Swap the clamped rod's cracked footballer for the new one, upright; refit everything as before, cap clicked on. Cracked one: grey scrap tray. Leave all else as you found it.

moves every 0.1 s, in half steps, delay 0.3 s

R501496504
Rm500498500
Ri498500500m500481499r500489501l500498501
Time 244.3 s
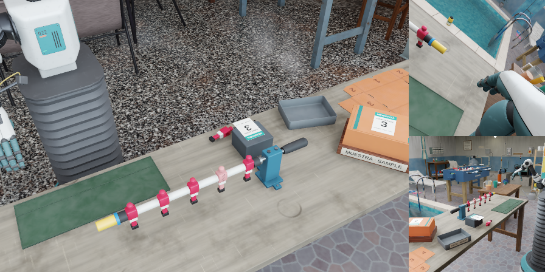C542 R360693452500600500548500412096t515488623i521606624m504606625r487607622l472604602e304704496

R501496502i496500500m500456485r500458494l502476507
Ri495500500m502444462r502436467l506446496
Rm502458456r503448447l507438468
Ri498500500m502481468r502475456l504461454
Rl502488462
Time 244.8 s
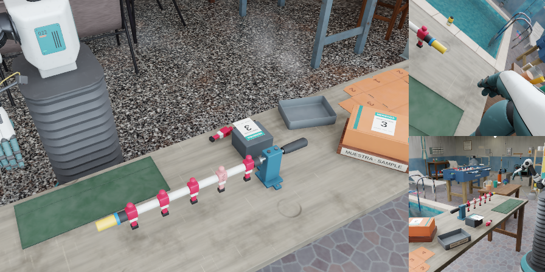C542 R360693452500600500548500412087t515488623i518605624m504574618r487579621l473590608e304704496

Rm500499493
Rm500500495r500501495l501501494
R501490504r500500498l500500498
R501476504r500500498e496480501
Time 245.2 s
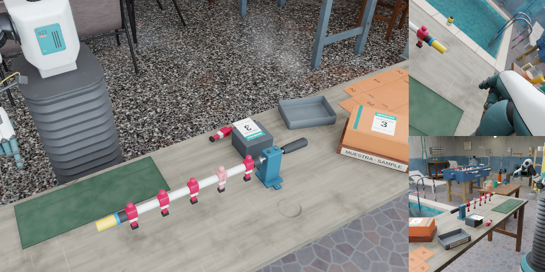C542 R360692452500600500548500412072t515488623i516605624m506543579r490539571l478539563e304704496

R501456504r500500498e495462504
R501442502r500500498e497446505
R501444504r500501499e498448507
R503452503r500501499e496452508
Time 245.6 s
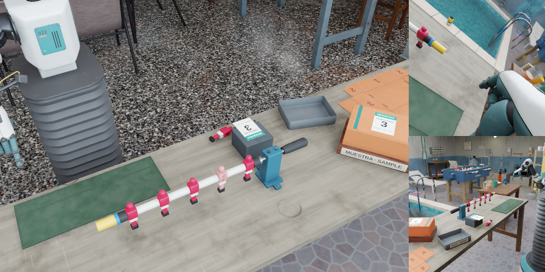C542 R360690452500600500548500412072t515488623i516605624m506544574r490539568l478539560e304701496

R501466502e492460512
hold
hold
hold
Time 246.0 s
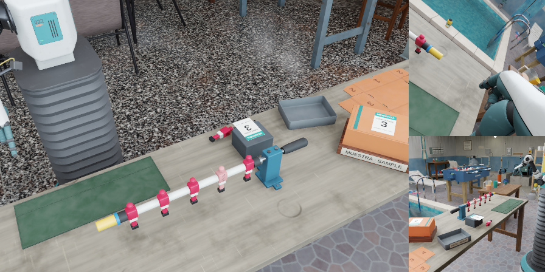C542 R360679453500600500548500412072t515488623i516605624m506544574r490540566l478539560e304691497

hold
hold
hold
B501503502
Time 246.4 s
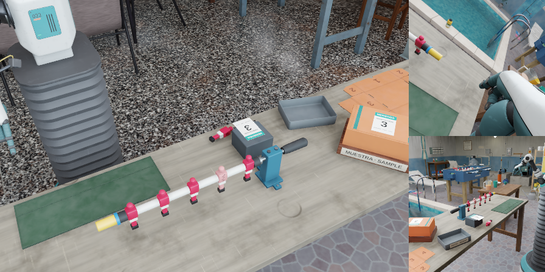C542 R360679452500600500548500412072t515488623i516605624m506544574r490540566l478539560e304690498

B502511510
B505524523
B507538536
B509550546
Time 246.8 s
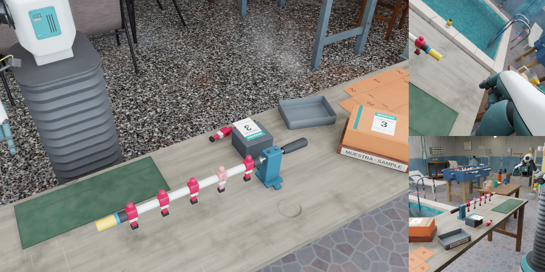C542 R361679452500600500548500412072t515488623i516605624m506544574r490540566l478539560e306690498

B510559554
B510563558
B510564559
B510563558
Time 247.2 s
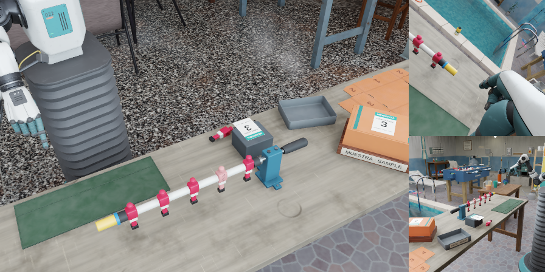C542 R392679460500600500557500418072t515488623i516605624m506544574r490540566l478539560e338690500

B510557553
B508549546
B506537535
B504524523
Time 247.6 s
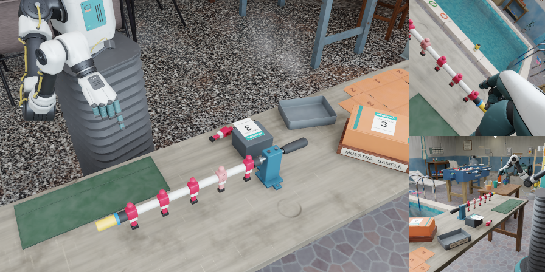C542 R437679479500600500570500429072t515488623i516605624m506544574r490540566l478539560e374690507

B503511511
hold
hold
hold
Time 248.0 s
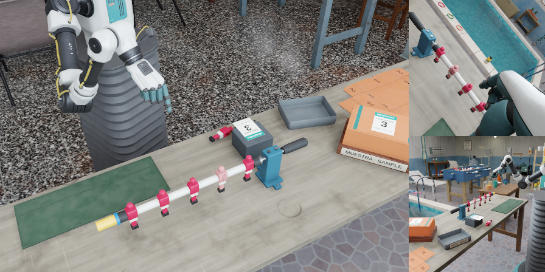C542 R461678492499600500576500435072t515488623i516605624m506544574r490540566l478539560e391690513

hold
hold
hold
hold
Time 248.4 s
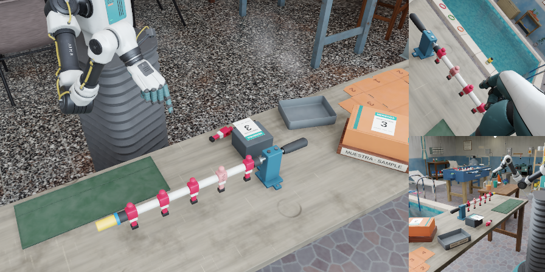C542 R459679490500600501576500435072t515488623i516605624m506544574r490540566l478539560e391690513

hold
hold
hold
hold
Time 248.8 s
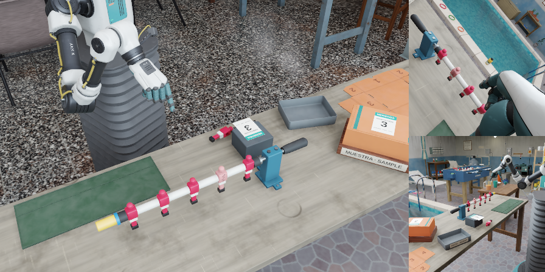C542 R460679491500600500576500435072t515488623i516605624m506544574r490540566l478539560e391690513

R502496506
R505496506500500497500
R508496506503502495500
R512498508508502491500
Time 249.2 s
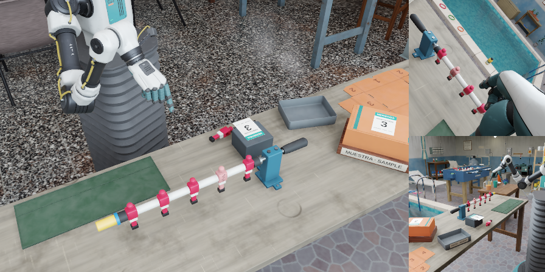C542 R460679491500600500576500435072t515488623i516605624m506544574r490540566l478539560e391690513

R515498511511502488500
R520498515513504484500
R524496516516506482500
R528494518519506479500
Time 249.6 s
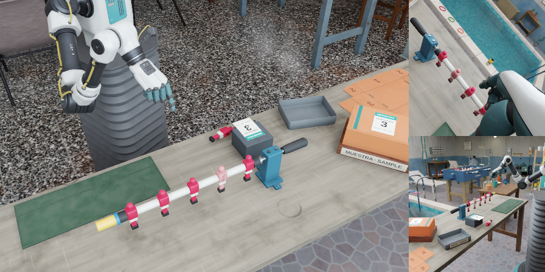C542 R462679492504600504576499435072t515488623i516605624m506544574r490540566l478539560e391690513

R531492521523506475500
R533490524528508474500
R535486526532510470500
R539482528537510469500
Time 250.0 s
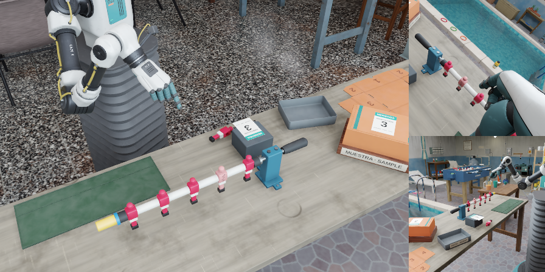C542 R468678495517597515573498432072t515488623i516605624m506544574r490540566l478539560e390692514

R537478529543512467500
R536472527550514466500
R535466526556516464500
R531462521561516464500
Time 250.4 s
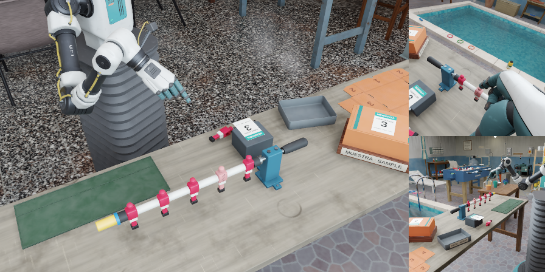C542 R475676501537586535568500427072t515488623i516605624m506544574r490540566l478539560e389693515

R528454518569516463500
R523448509574516464500
R518444500580518464500
R514442488588518465500
